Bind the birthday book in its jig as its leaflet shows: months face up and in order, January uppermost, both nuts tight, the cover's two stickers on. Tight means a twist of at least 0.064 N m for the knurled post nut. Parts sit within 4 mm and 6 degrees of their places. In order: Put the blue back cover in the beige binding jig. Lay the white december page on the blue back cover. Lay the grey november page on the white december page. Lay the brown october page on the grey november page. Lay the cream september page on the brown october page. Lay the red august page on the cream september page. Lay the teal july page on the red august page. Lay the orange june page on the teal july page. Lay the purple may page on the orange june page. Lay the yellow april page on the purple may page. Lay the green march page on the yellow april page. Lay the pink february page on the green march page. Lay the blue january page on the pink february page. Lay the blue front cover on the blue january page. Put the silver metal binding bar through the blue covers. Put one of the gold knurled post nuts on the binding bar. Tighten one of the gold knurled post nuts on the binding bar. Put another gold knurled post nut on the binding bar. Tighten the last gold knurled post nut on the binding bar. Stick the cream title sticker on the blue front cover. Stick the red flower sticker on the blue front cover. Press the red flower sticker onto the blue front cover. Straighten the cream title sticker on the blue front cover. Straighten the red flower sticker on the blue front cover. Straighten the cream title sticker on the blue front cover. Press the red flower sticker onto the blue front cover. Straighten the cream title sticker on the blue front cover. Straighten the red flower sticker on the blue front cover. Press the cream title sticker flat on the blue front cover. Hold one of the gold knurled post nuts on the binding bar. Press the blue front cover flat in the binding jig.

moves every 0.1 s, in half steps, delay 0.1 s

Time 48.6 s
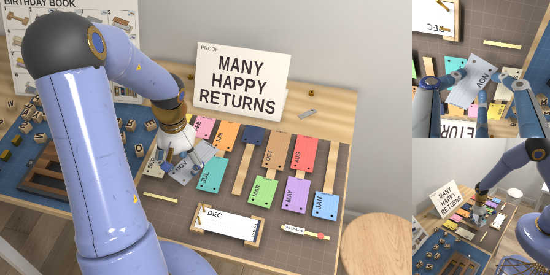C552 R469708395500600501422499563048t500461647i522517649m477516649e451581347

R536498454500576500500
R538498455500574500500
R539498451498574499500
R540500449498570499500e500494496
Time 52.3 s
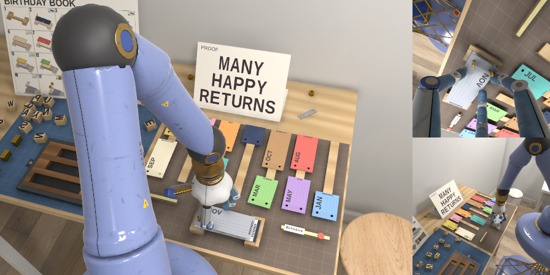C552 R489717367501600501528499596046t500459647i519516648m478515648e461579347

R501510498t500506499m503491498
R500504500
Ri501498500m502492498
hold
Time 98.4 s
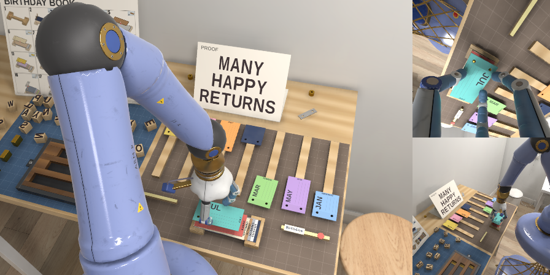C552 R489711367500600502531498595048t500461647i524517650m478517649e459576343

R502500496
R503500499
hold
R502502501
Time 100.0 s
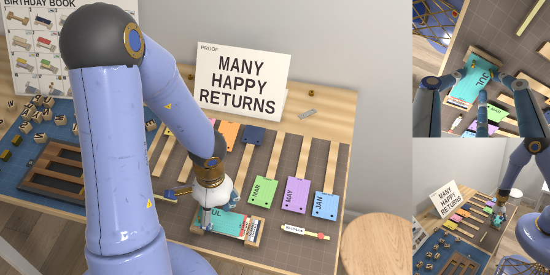C552 R489717367500600503531498595048t500460647i523516650m478516649e463579348

R501500498t500496498i502501500m498501500
Rt500485500i504503500m497503500
Rt500483501i505504500m495504500
Rt500486500i505503500m497503500
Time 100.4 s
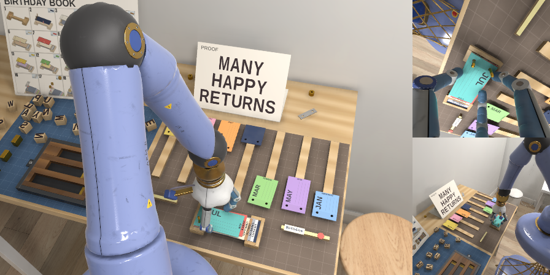C552 R489717366500600503531498595057t500450646i525517649m476517649e464579348

Rt500496500i503500499m499500499
Rt500502500i500498498m500498498
Rm499498498
Rt500503500i499498498
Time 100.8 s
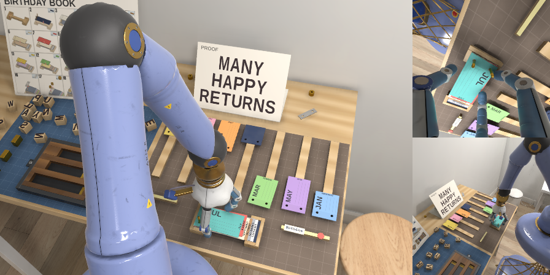C552 R489717366500600502530498595064t500444646i528518648m474517648e463579348

R500500500i500498498
Ri500497498
Ri500498499m499499500
Ri500500501
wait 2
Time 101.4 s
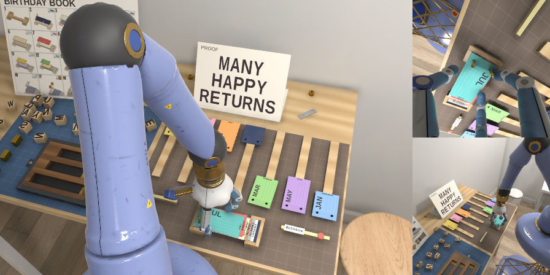C552 R489717366500600502531498595063t500446646i528515647m472516647e463579348

R501498503
R502494505
R502480505
R502464505500498500500
R501462529500484500500
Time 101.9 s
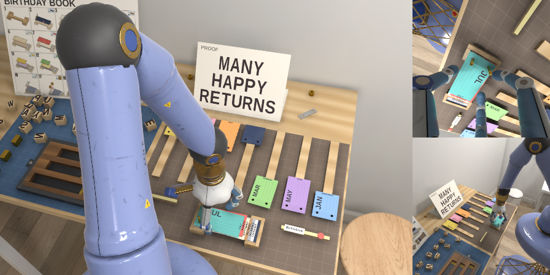C552 R490715367500600503531498595063t500446646i527516647m472516647e462578346

R503470562500468500500
R505486578498452499500e483520521
R507498578498442499500e494526530
R505502573500438500500e508526529
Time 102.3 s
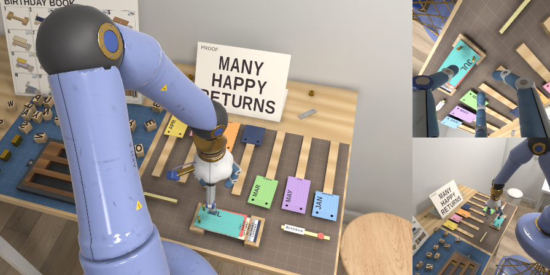C552 R490709376500600502513498599063t500446646i527516647m472516647e457579346

R504502571500434500500
R504502569500432500500
R505502567500432500500
R505502567501434498500
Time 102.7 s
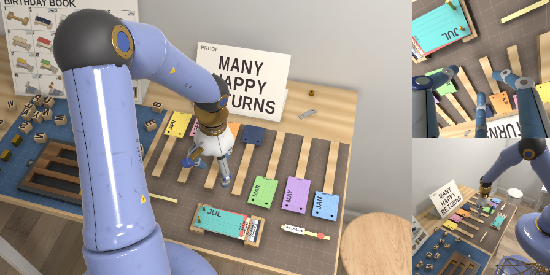C552 R491709395499600500458499591063t500446646i527516647m472516647e459585353

R504502569503434499500
R505502573502434501500e517532527
R506502576500438500500
R504508580501448498500
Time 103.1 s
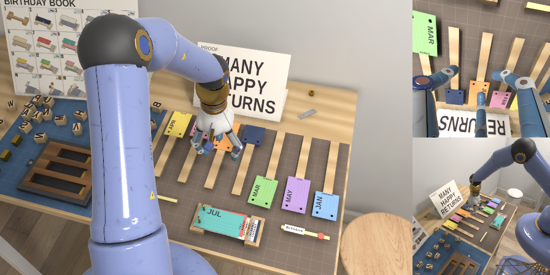C552 R492710410500600500419500558063t500446646i527516647m472516647e463591359

R505514584502460501500
R505526562502476501500
R503538529
R499528508
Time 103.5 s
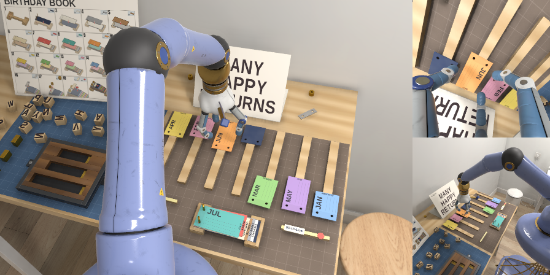C552 R493713426500600499405500530063t500446646i527516647m472516647e467603366

R500510500
hold
hold
R499510497
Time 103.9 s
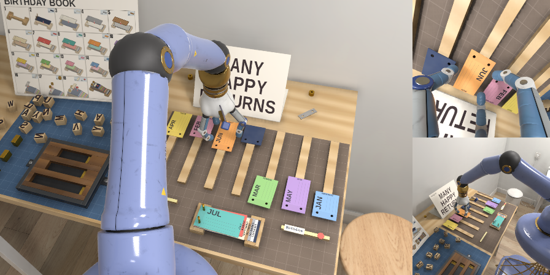C552 R493717427500600500405500530063t500446646i527516647m472516647e468605367

R497520497
R497520497
R498514499
R500510500
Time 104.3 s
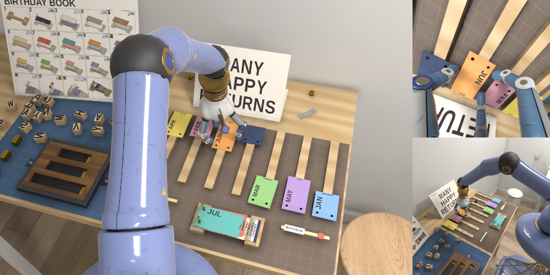C552 R492720427500600500405500530063t500446646i527516647m472516647e468607368

R500506500
hold
hold
Rt500511500i494497500m506497500
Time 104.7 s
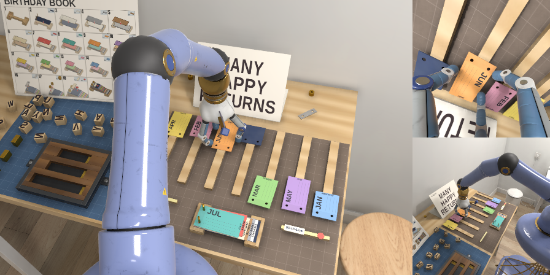C552 R492721427500600500405500530063t500446646i527516647m472516647e468607369

Rt500514500
Rt500513500i494497500m506497500
Rt500512499i494496499m505497500
Rt500512499i494496499m505496500
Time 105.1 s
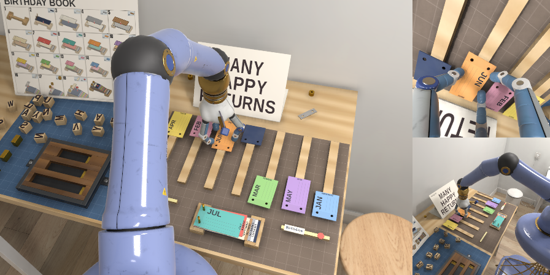C552 R492721427500600500405500530048t500457647i522514648m477514648e468607369

Rt500513499i494494499m505495500
Rt500514498i494493498m505493499
Rt500516497i493490497m507491497
Rt500518496i494488496m507489496
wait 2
R500484500
R499464497500502500500
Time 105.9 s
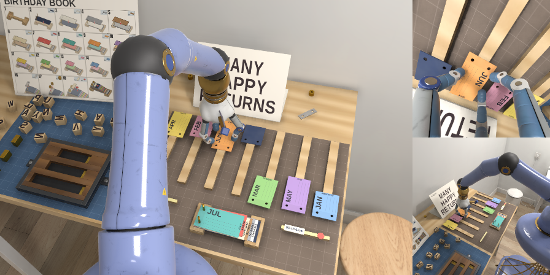C552 R492721427500600500405500530047t500458648i521514648m478514649e468607368

R501444483500516500500
R501436466500532500500e478446469
R501456444500548500500e474448468
R499482428500560500500e476454469
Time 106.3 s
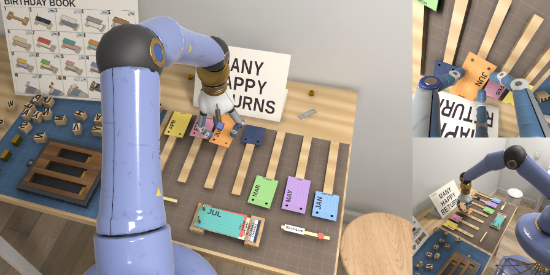C552 R492710423500600501409500542047t500458648i521514648m478514649e466598364

R500496426498564499500e478464474
R502498427497566501500e479470476
R501498429497568501500
R502498432498568499500
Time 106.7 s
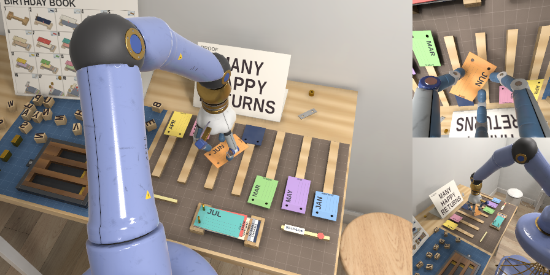C552 R493708407500600501439499580047t500458648i521514648m478514649e461589357

R503498430498568499500
R501498429500566500500
R501498425500564500500
R500498420497562501500e485480474
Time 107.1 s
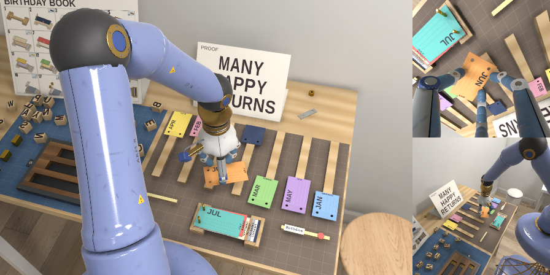C552 R493708392500600501487499599047t500458648i521514648m478514649e458583351

R500500416497552501500e491480475
R501504414498538499500e504476474
R501506429498520499500e510482480
R500508452
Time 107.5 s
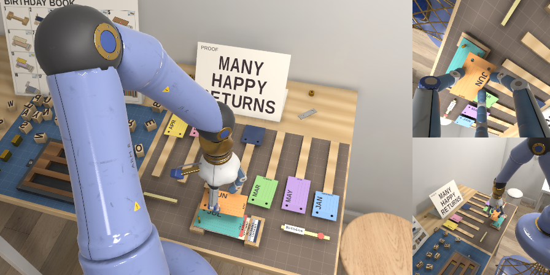C552 R493708373500600501527499596047t500458648i521514648m478514649e457578345

R500508474
R501504487
R500500494
hold
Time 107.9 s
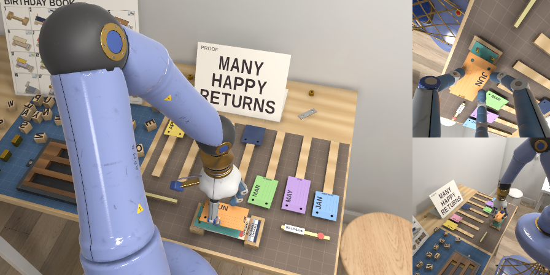C552 R494709366500600500530500595047t500458648i521514648m478514649e460576343

R500500500
hold
hold
R490502504500502500500
R479504509
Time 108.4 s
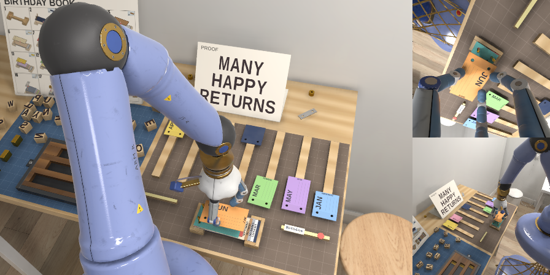C552 R493709366500600500530500595047t500458648i521514648m478514649e460576343

R481504510
R490504504
R495504502
R497504501
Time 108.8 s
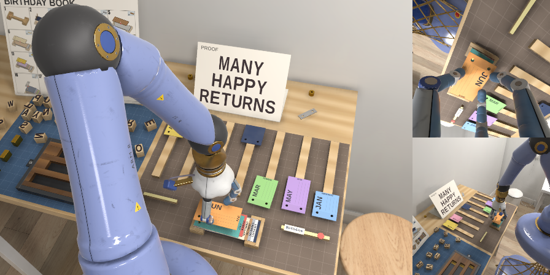C552 R490710367500600500531500595047t500458648i521514648m478514649e457577344

R499502502
R498500499
R499500497
hold
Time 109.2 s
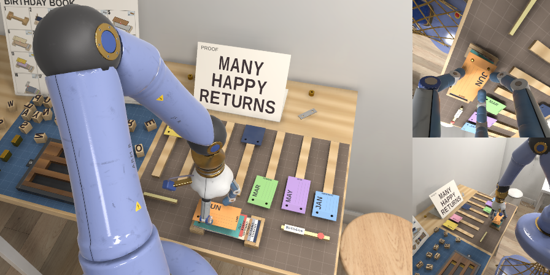C552 R489711367500600500531500595047t500458648i521514648m478514649e457577344

R501502498
R503502499
hold
R504500502
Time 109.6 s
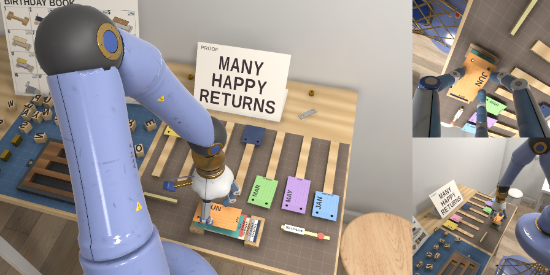C552 R490711367500600500531500595047t500458648i521514648m478514649e458577344

R502502501
R497504501
hold
R500500500
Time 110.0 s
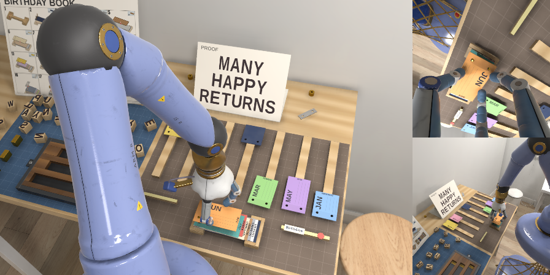C552 R490712367500600500531500595047t500458648i521514648m478514649e458578345

hold
hold
R500508500
R500518500
R500522500
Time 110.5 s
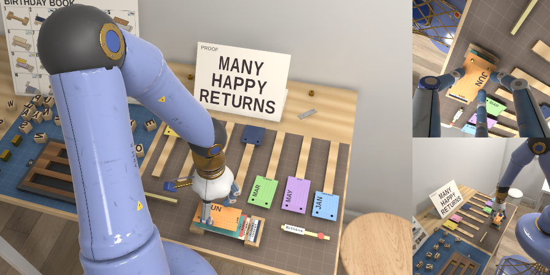C552 R490713367500600500531500595047t500458648i521514648m478514649e459578345

R500520500
R500512500
R501504498
hold
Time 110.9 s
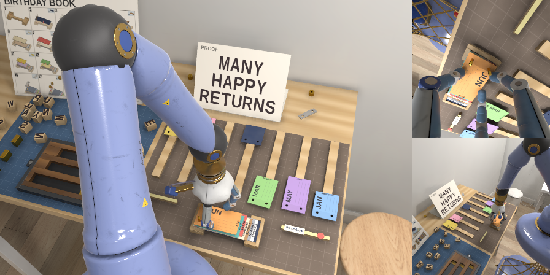C552 R490717368500600500531500595047t500458648i521514648m478514649e461580348

R500500500
hold
hold
Rt500498499i502500500m500497499
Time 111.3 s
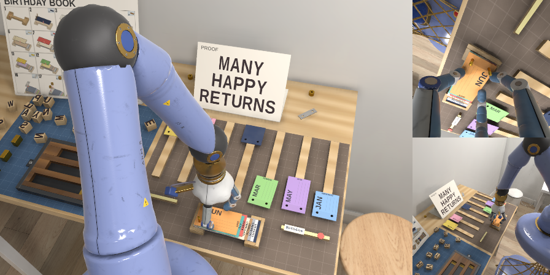C552 R490717367500600500531500595047t500458648i521514648m478514649e461580348

Rt500485500i506504500m494504500
Rt500483500i506504500m494504500
Rt500483499i506504500m494505500
Rt500495499i502501499m498501499
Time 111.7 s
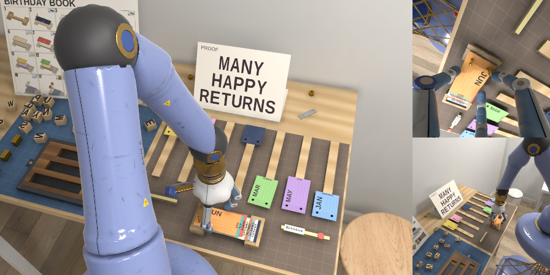C552 R490717367500600500531500595061t500446648i525516648m474516648e461580348

Rt500503500i501499499m500499499
Rt500506500
Ri500499499m500499499
hold
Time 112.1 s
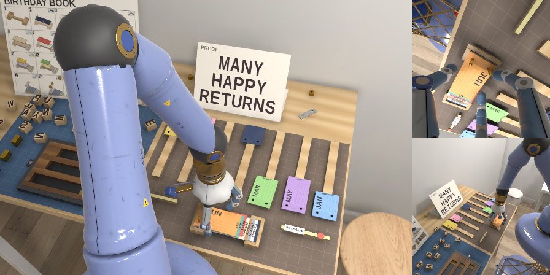C552 R490717367500600500531500595065t500443647i528517647m473517648e461580348

hold
R501498503t500501500
R502492505
R503476503
R507460503500496500500
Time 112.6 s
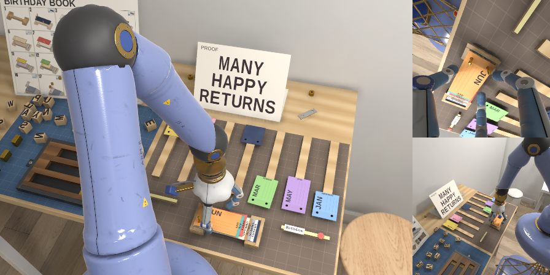C552 R490716368500600500531500595063t500446647i527516647m473516647e461580348

R531464508500474500500
R557478515500450500500e529496499
R569490517500436500500
R565498516500430500500
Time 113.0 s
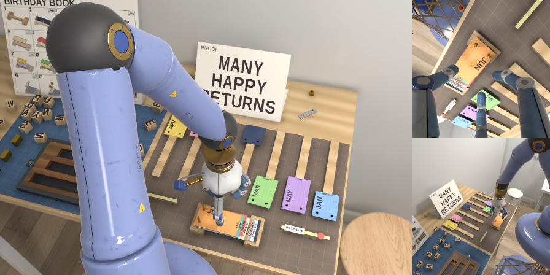C552 R497709370500600500511500599063t500446647i527516647m473516647e462577345

R559502513500428500500
R557504515500426500500
R557502515500426500500
R557502513500426500500e546512504
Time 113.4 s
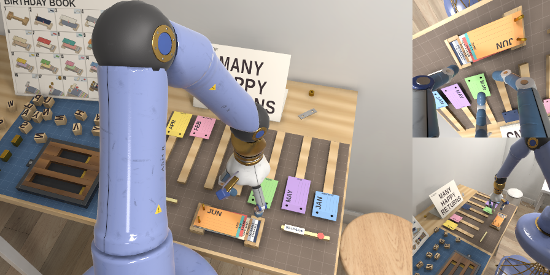C552 R510709373500600500456500590063t500446647i527516647m473516647e475579346

R561502514500426500500
R562502517501430498500
R567508517503438499500
R569514515502448501500
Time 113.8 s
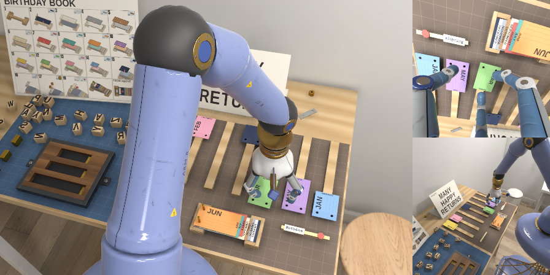C552 R524710377500600499415500552063t500446647i527516647m473516647e486582347

R549528512500468500500
R520538504
R504526502
hold
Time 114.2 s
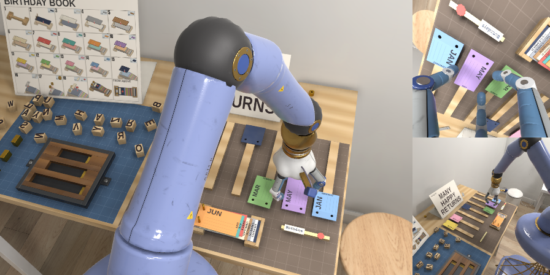C552 R534716379499600499404500529063t500446647i527516647m473516647e496588349

hold
hold
R498510499
R499520497
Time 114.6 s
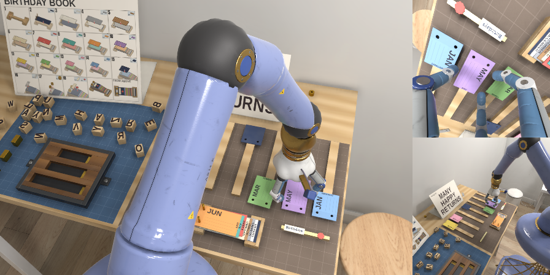C552 R534717379500600500404500530063t500446647i527516647m473516647e496589350

R498520499
R500514500
R500508500
R500504500
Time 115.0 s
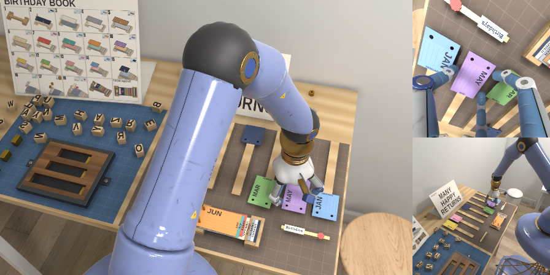C552 R534720379500600500404500530063t500446647i527516647m473516647e498591351

hold
hold
hold
Rt500515500i495497501m505497501
hold
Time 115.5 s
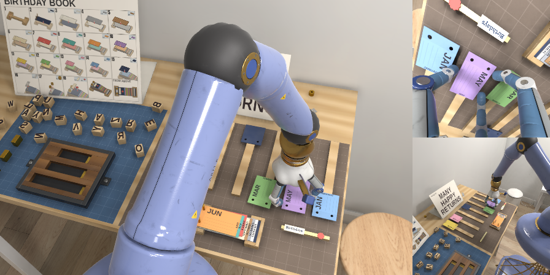C552 R534721379500600500405500530063t500446647i527516647m473516647e498591351

Rt500513500i495497500m506496500
Rt500514498i494495499m506495499
Rt500515498i494495499m506495499
Rt500516497
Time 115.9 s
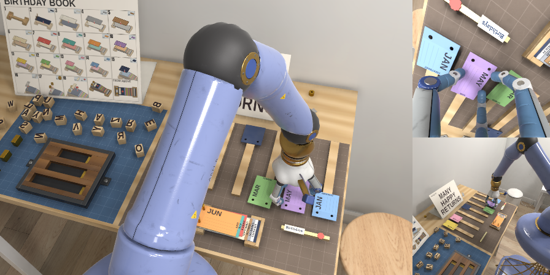C552 R534721379500600500405500530049t500458647i524515648m477515648e498591351

Rt500517495
Rt500518495i495493498m505493498
hold
hold
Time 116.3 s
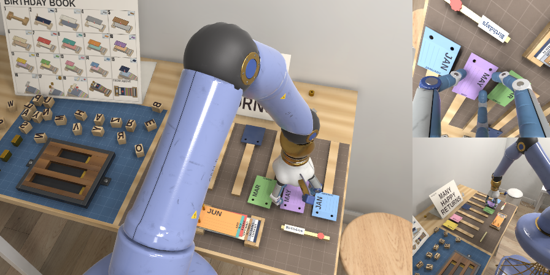C552 R534721379500600500405500530049t500461647i524517649m477517649e498591351

R498484499e487490499
R496464498500504500500
R488448497500526500500
R479440494500548500500
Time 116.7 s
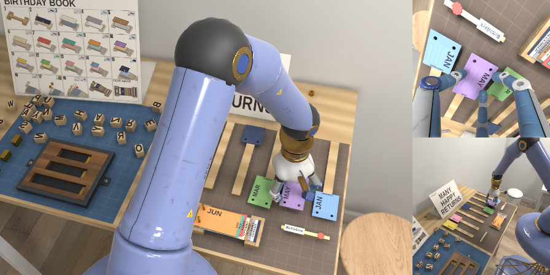C552 R534716379500600500406500534049t500461647i524518649m477518649e496589350

R461456489500562500500
R449480483500570500500
R445492482499574502500
R446496484499574502500e446490504
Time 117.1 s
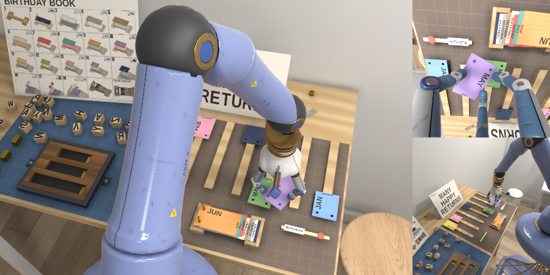C552 R525708376500600501433500574049t500462647i524518649m477518649e485581347

R448500485498574499500
R447500482498574499500
R445498482500572500500
R443498481500570500500
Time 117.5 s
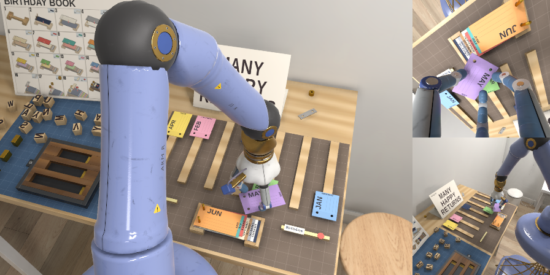C552 R514708373501600500477500597049t500462647i524518649m477518649e474579347

R436500478499566502500
R431502478499554502500
R442504483500532500500
R460508488
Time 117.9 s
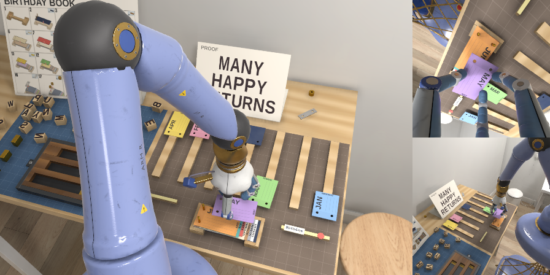C552 R498708368500600500528499596049t500462647i524518649m477518649e463576344

R476508490
R487504495
hold
R498500499499500502500
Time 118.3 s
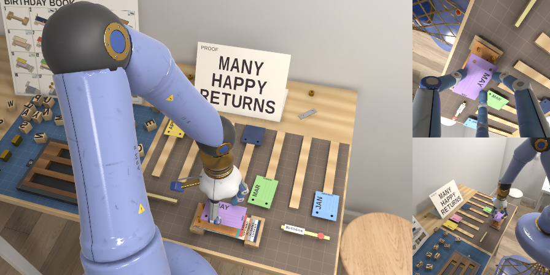C552 R494709366501600500530499595049t500462647i524518649m477518649e461576343

R500500500
hold
hold
R487500501503500499500e489498495
R476502501505500498500
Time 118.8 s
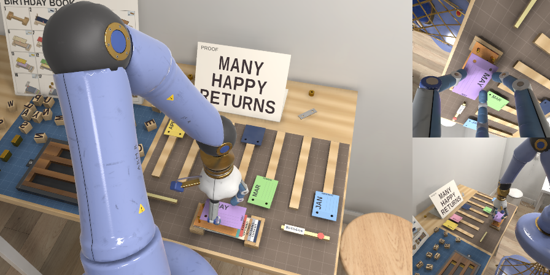C552 R494709366500600500530500595049t500462647i524518649m477518649e461576343

R480504502
R488504504
R494506504
R499504502
